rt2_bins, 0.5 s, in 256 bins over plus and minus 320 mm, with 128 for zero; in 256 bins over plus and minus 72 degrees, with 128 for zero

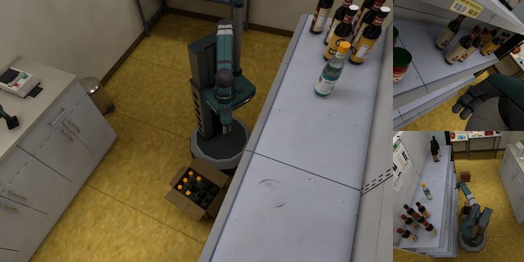R 397 -228 1127, -5 4 -100, 80 -59 -7, 41, tips 16 19 124, 21 75 125, 4 76 125. Base. Camera 900 -599 2104, -49 21 -85, 53 84 -10

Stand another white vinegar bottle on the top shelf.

0 116 105 68 129 129 113 140 128 127 128 128 128 128 128 128 128 128 128 128
